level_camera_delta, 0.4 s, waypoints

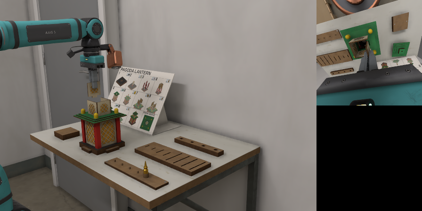R -268 246 1326, 0 100 0, -68 0 74, 3. Camera 502, -1 25 97, 100 2 0

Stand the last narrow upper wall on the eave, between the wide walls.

R500518500500501500497
